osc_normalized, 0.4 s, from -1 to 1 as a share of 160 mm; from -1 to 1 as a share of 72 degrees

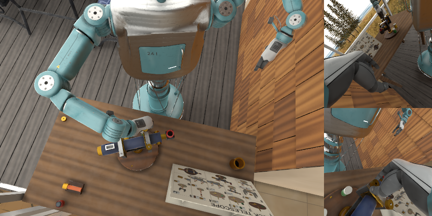R 415 -103 243, 1 3 -100, -31 95 3, 12, tips 15 26 124, 15 64 126, 7 44 65. L 171 460 305, 0 0 -100, -77 64 0, 33, tips 15 -14 124, 15 -80 125, 6 -44 74. Base. Camera 645 -72 1122, -34 6 -94, 10 99 2

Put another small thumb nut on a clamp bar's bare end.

[0.000, 0.000, -0.048, 0.000, 0.000, 0.000, 1.00, 0.000, 0.000, 0.000, 0.000, 0.000, 0.000, 0.000, 0.000, 0.000, 0.000, 0.000, 0.000, 0.000, 0.000, 0.000, 0.30, 0.000, 0.000, 0.000, 0.000, 0.000, 0.000, 0.000, 0.000, 0.000, 0.000, 0.000, 0.000]
